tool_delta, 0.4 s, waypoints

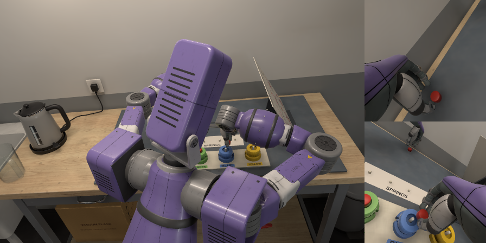R 91 741 837, 0 100 1, 22 0 97, 17, tips 15 32 124, 23 64 125, 6 64 125, -10 43 56. L -1 797 1234, 0 100 0, -54 0 -84, 33, tips 15 -23 124, 24 -71 126, 6 -70 125, -10 -40 66. Base. Camera 855, -7 59 80, 99 12 0

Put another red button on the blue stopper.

R501499504500500500485t501510497i499496499m500495498r500500500 L500500500t500500500i500500499m500500500r500501500 B500500500
